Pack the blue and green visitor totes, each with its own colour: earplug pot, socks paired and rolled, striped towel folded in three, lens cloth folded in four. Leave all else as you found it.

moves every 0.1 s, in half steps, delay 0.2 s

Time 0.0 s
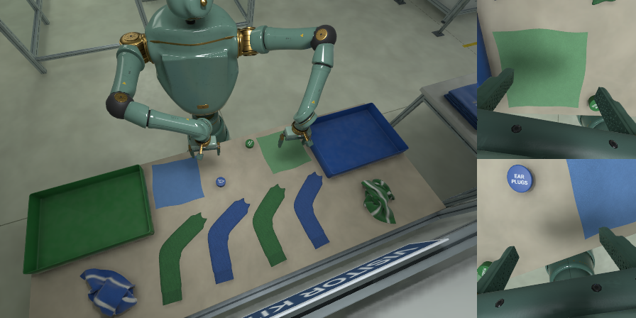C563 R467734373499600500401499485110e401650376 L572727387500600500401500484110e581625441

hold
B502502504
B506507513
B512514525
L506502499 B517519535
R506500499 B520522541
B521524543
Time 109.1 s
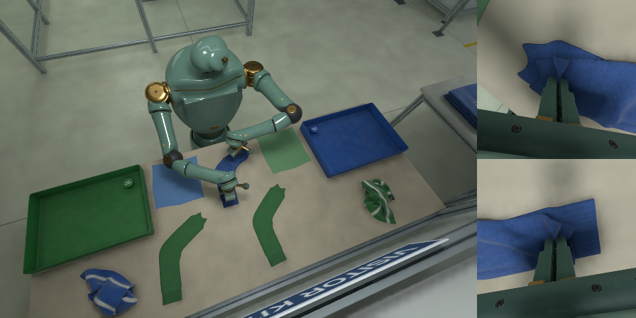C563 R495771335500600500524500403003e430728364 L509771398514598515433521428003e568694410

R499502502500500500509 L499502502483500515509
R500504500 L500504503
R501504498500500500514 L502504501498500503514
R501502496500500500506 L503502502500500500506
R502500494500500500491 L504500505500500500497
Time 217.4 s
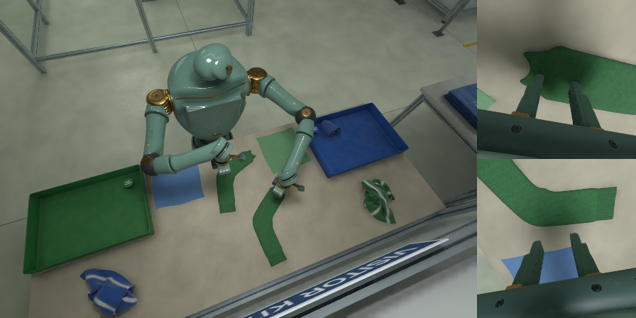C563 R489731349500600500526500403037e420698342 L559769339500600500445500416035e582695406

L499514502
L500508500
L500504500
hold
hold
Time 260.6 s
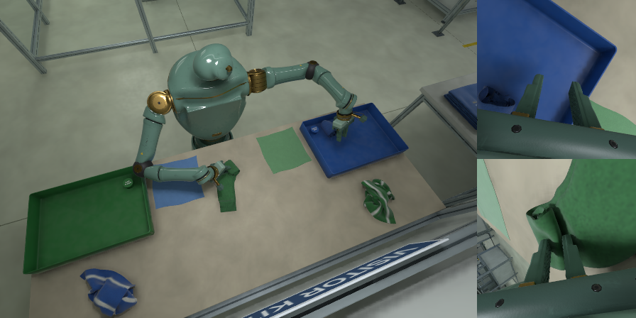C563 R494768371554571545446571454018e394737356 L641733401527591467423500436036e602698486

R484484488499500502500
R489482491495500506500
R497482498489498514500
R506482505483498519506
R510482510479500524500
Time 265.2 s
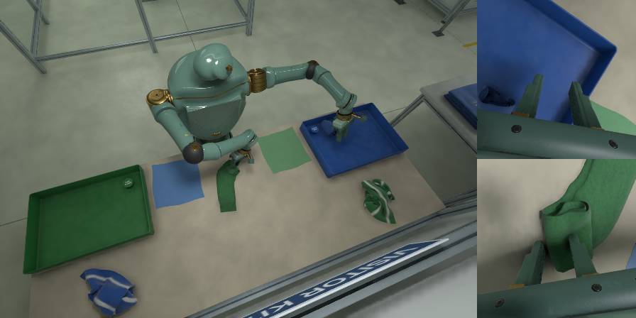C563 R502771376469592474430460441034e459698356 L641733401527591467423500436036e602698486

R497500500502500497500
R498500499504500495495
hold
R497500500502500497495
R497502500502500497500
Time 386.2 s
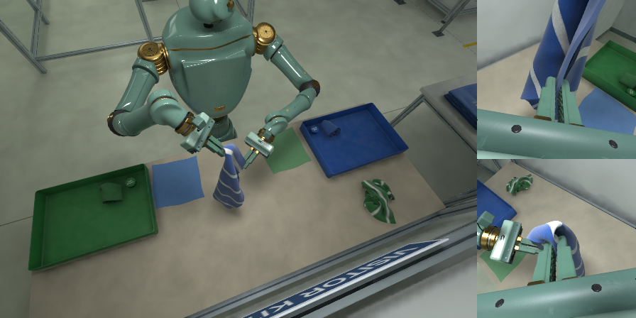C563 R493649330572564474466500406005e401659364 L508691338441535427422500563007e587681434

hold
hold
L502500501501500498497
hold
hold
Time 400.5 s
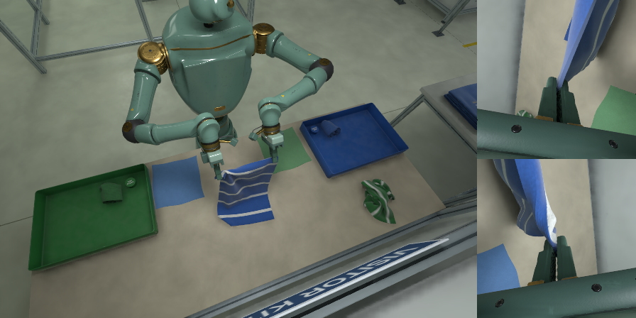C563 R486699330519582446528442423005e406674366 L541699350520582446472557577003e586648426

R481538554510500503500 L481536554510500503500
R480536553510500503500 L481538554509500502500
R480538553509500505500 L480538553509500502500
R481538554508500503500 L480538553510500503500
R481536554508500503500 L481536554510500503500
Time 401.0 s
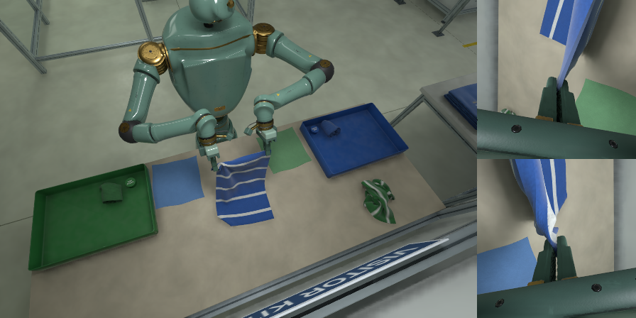C563 R481709344517586452529449419005e401677367 L537709364517586452471551581003e588651428

R480536553510500503500 L481536554508500503500
R480536553510500503500 L481536554508500503500
R481538554509500505500 L481538554509500505500
R481538554509500505500 L481538554510500503500
R483536552509500505500 L480536553509500502500
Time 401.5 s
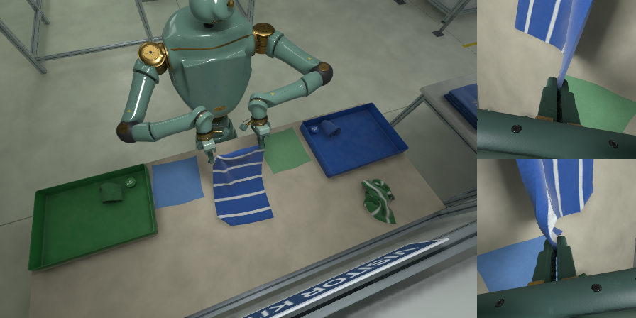C563 R476719358515590459530456415005e397681370 L532719378515590458469544584003e589655429

R481536551508500503500 L480536553509500502500
R481534551508500503500 L481534551510500503500
R484528541508500503500 L487528540508500503500
R489518527506500502500 L491520528
R495510514 L496508515502500501500
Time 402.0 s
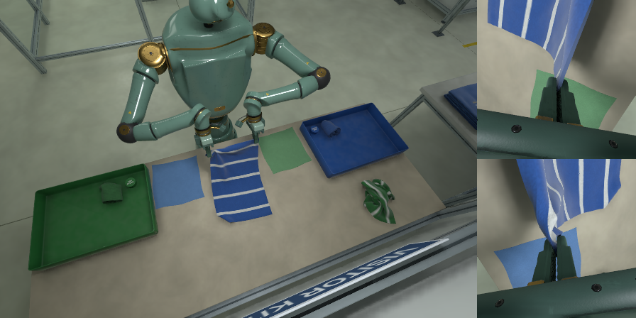C563 R471728371512593465531463413005e395685372 L527728391513593466468537588003e588660429

L498502506
L500500500503500500500
L500500500
hold
hold
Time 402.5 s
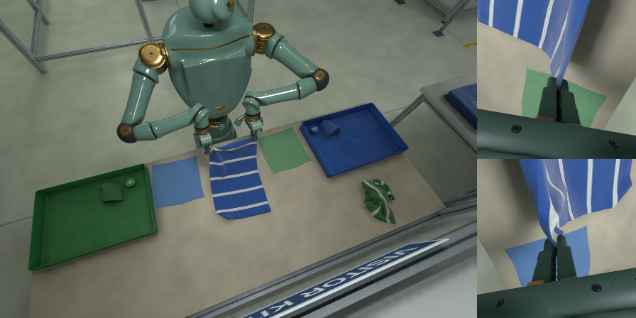C563 R470731375511594467532465412005e394686373 L526731395512594468468534588003e588662429

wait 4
R497500508504500501500 L498498509503500502500
R492500517509500502500 L494498518508500503500
R488498529514500505500e498500499 L490498530512500504500
R485498539517500508500 L485498539516500505500
R483498545520500507500 L486496545520500507500
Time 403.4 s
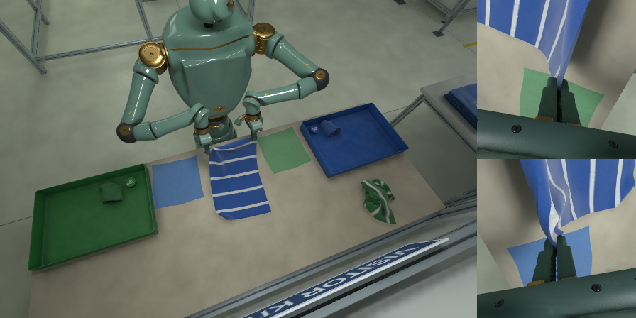C563 R469731376511595470532468411005e394686373 L525731396511595470468532589003e588661429

R483496545520500507500 L485496546520500507500
R482496547520500507500 L483496548520500507500
R482496547520500507500 L483498548520500507500
R483496545521500506500 L485496546521500509500
R484496543520500507500 L484496543520500507500
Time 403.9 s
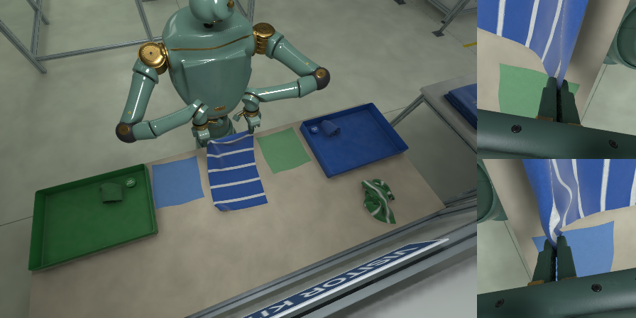C563 R465731387505599485533484407005e394684372 L521730407505599485467516593003e588660429

R487498533515500507500 L489496534515500504500
R492498524512500504500 L492498524510500503500
R495498514 L496500512
hold
hold
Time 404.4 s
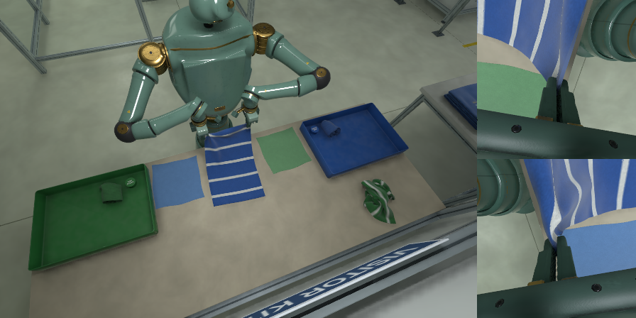C563 R461730396500600499534499406004e394682371 L518730417500600499466501594003e588659428

R500500500
hold
hold
hold
hold
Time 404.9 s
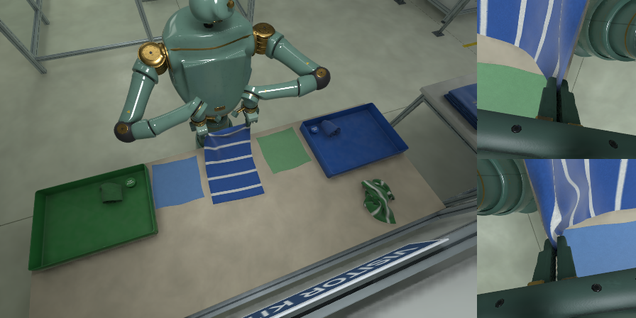C563 R461730397500600500534500406004e394682371 L518730417500600500466500594003e588660429

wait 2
R499506502502500501500 L500504500502500501500
R498516503503498502500 L500510500504500501500
R498528503506498502500 L500520497506502502500
R498538503507498500500 L498526496506502502500
R496542505507498500500e487538523 L498528496506502502500
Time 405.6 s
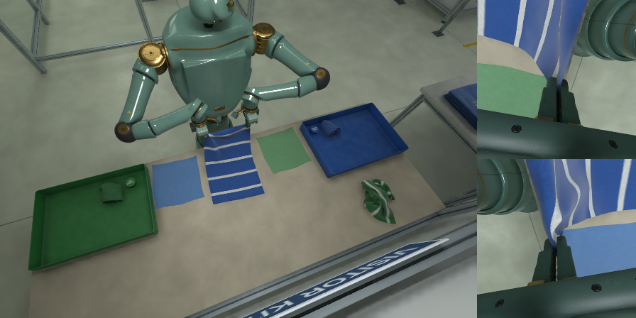C563 R461732397499600501535501406004e394683371 L518731417500600502466498594003e588660429

R495542506506498502500 L498530496507502500500
R495544506506498502500 L499530494509502502500
R496546505509498502500 L499530494508502503500
R495544506509498502500 L499530494506502502500
R495542506509498502500 L499530494506502502500
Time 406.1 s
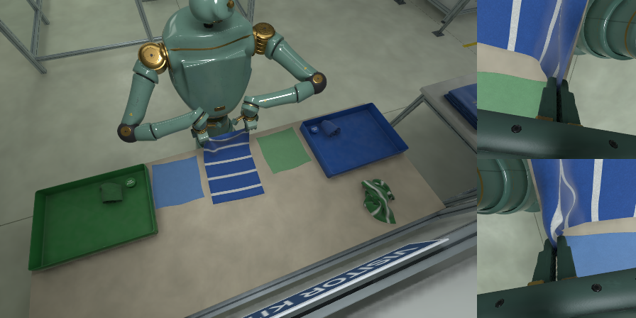C563 R460744398498600507536508407004e392691376 L518739416498600508468491594003e587666428

R497538500509498502500 L499528492508502503500
R499534494510498503500 L501526486512502504500
R501524488513496503500 L504522478514502505500
R503516482516494502500 L508518470515502507500
R504510478518494503500 L508514466515504507500
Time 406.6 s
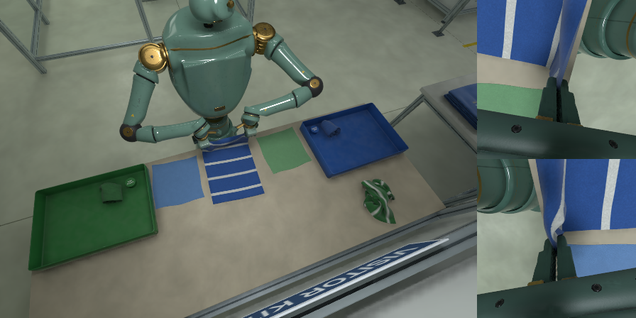C563 R460754398495599516538516409005e391697380 L517747413496599517470483594003e585672428

R505508474518494503500 L510514465516504505500
R505508474519494502500 L510514465518504506500
R505510474519494502500 L510514465518504506500
R505512476518494503500 L510516467516502505500
R504512478518494503500 L510518467516502505500
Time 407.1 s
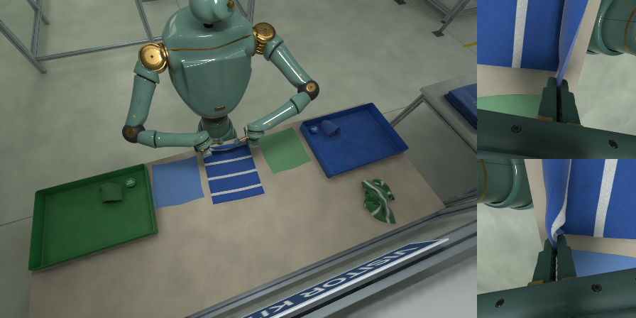C563 R461757392492595531542531415005e393697379 L520751404491594532475467591003e582674426

R506512479519494502500 L510520467516500505500
R504512478519494502500 L509522469516500505500
R504512478519494502500 L509522469516500505500
R503514480517494501500 L509524469518500503500
R505514481517494501500 L509522469516500502500
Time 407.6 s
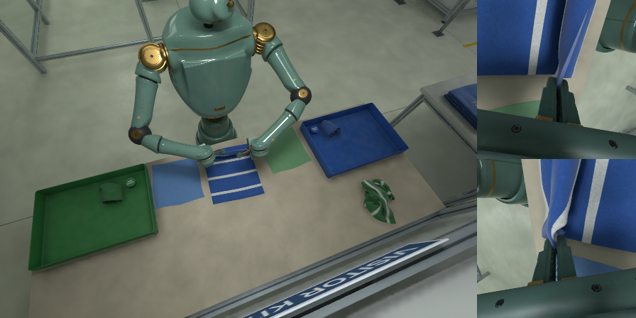C563 R463760386488588546545546424005e400697378 L522757395487588546478452585003e574679421

R505514481516494502500 L509522472515500504500
R505516481512494501500 L509522472510500503500
R502516484510494500500 L508524476506500502500
R501516486506494499500 L507524478504500501500
R501516486503496500500 L507522480503500500500
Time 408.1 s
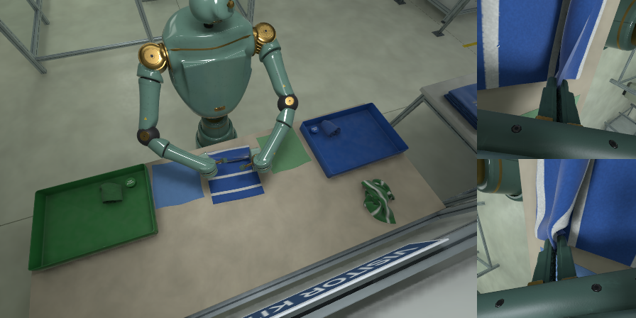C563 R464764380485581557548556433005e409699377 L524763387484580557480440578003e560685416

R501514488503496500500 L507518485503500500500
R500510493 L505512491
L502506497
hold
hold
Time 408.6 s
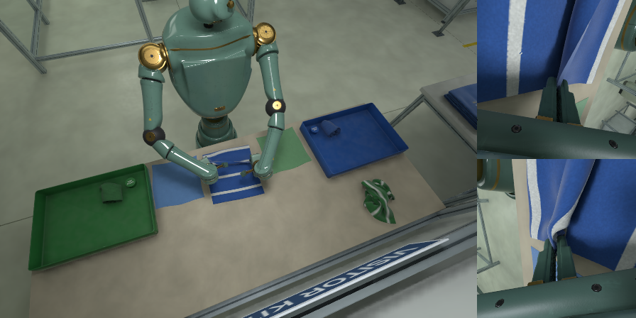C563 R465767377485579560550558436005e414700377 L525767383483578560480438576003e547689413

R498500496493502502500
R500500493486506502500
R503500490477510500500
R503502487472512501500
R504502485469514501500
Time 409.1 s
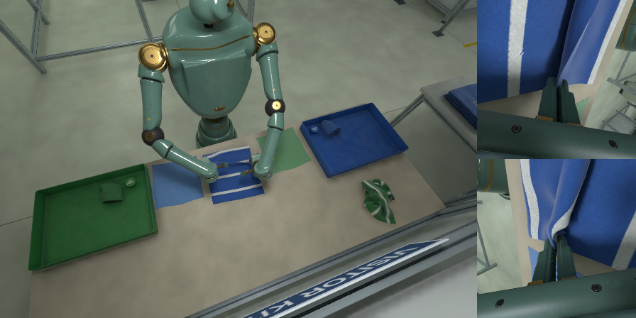C563 R466767376486582555548554431005e413700377 L525768383484579560480438576003e546689413

R505500486467514500514
R505500486468514498505e473506509
R505502486470512497500
R505504486472512496500
R507502488471512495520
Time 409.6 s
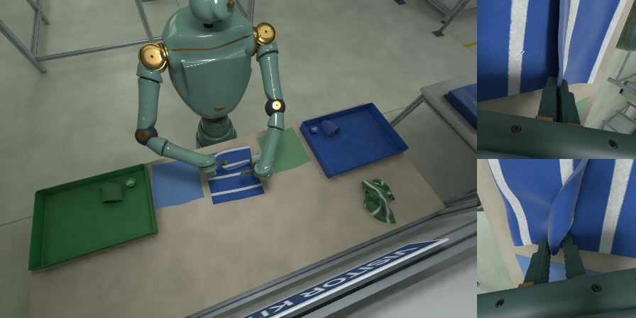C563 R467768372492594532539532414009e406700378 L526767383484579559480438576003e547689413

R507502488471510495500
R505502486474510495519 L500498500498500499514
R507502480482508497500 L501498498497500498505
R509502472487506497500 L501500496494500498507
R511502466491504498500 L501500496491500498500
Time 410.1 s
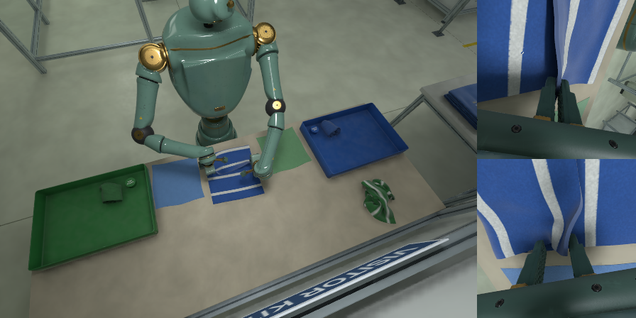C563 R469769368498600509531509405030e401701380 L525767383484579559480439577014e547689413

R511500463493504500500 L502500494490500497506
R511500463496504499500 L501498496490500497500
R510500465494504498500 L501498496490500497506
R508498466494504498500 L503496492487500497500
R509490469 L504494485485500496503
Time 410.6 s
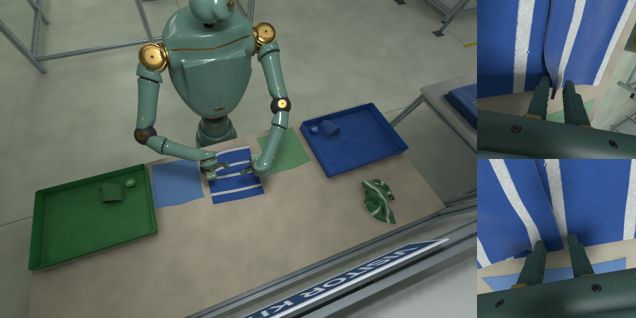C563 R471769359499600502527503404030e404701380 L526768382486584552478446581025e553687414

R507480475 L507488475482500497500
R504470478 L507484468481500495500
R503466480 L511478463476500495500
R504462478500500500505 L510472460475500493504
R504458475 L513462454470500492500
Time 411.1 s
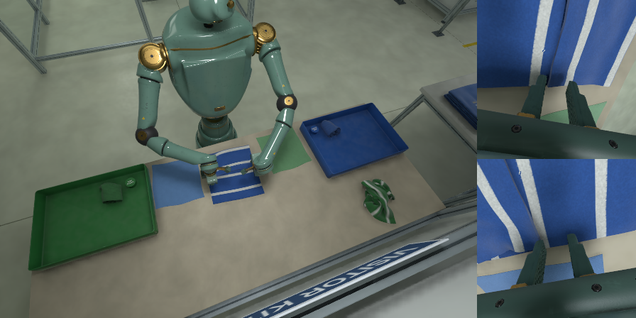C563 R473765352500600500526500403030e407699378 L527765376490592539477460589028e559684415

R505454474 L513454450469500491500e531458499
R505454474 L515450448469500491500e528456499
R506454472 L513450450469500491500
R505460476 L510458457472498494500
R503468482500500500503 L507466468478500496505
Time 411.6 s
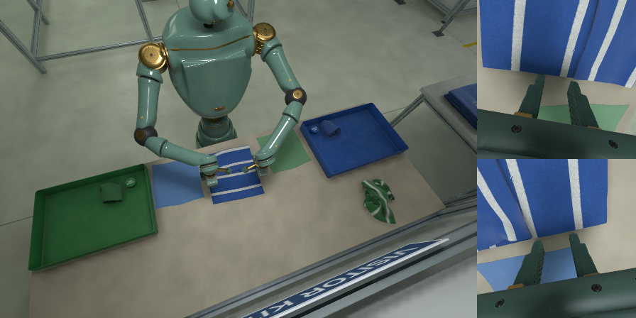C563 R475754345500600500526500403035e408693374 L531754363497599513475486596032e566675415

R502482491 L505480481488500496500
R500494497500500500496
L500500500500500500497
hold
hold
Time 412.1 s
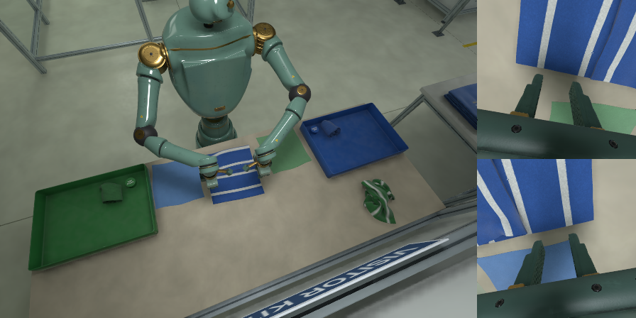C563 R475749342500600500526500403034e410690371 L532749357500600500474500597037e569670415

hold
hold
R502504501 L499504502
R502518501e498514496 L499518502e505536504
R499536502e497530490 L500536500e506566505
R497552500e496542489 L502554501e508582503
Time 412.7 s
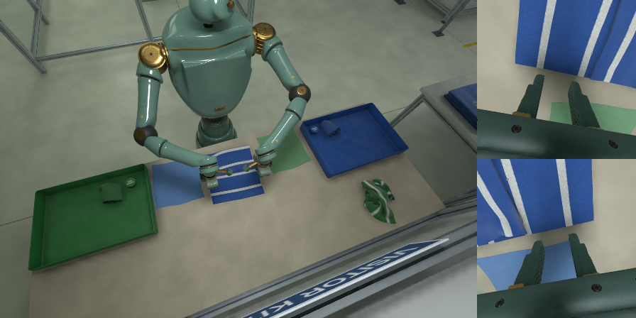C563 R475749342500600500526500403034e410690372 L532749357500600500475500597034e569671415

R501552498e497542490 L500554500e506574502
R500548500e497540488 L500548503e507566500
R499540502e495536486 L500540503e508560499
R499536502e494534485 L500536500e510556497
R500524500e493528482 L498526499e511548496
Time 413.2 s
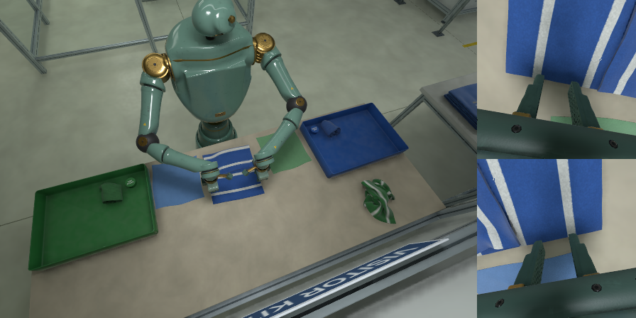C563 R475762342500600500526500403034e409699369 L532762357500600500474500597034e571688416

Re494512488 L500510500e508530499
R500498500
hold
L499500504
hold
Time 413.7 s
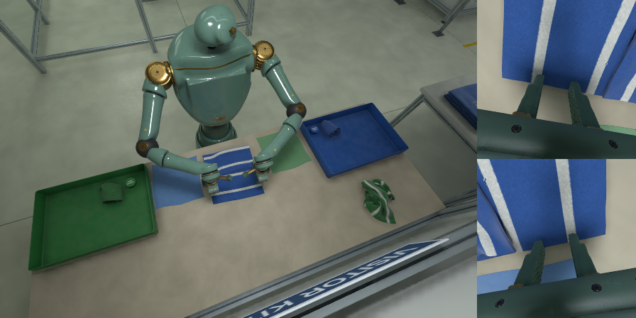C563 R475766342500600500526500403034e408704366 L532766357500600500474500597034e573698416

R501500498 L501500498
R502500491 L503500490
R505502481502502501504 L506502479503502500500
R508504466506502502500 L514506463507502500500
R513506457507502500500 L518506453509502502505
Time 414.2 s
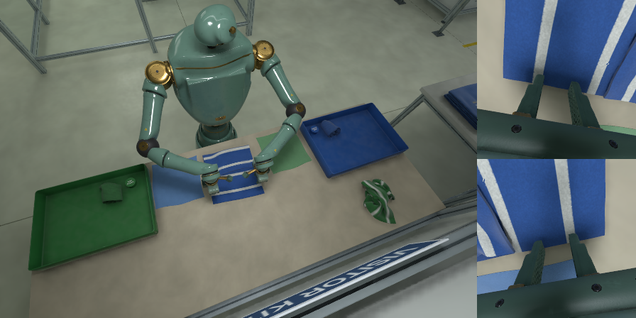C563 R476766341500600500526501403034e408704366 L533766356500600500474500597034e573698416

R513506454507502500500 L519506449506502502500
R512506459506502502500 L517504452504500501496
R508504466504502501500 L514504463504500501500
R507502478502500501503 L510502477
R503500490500500500500 L505500491
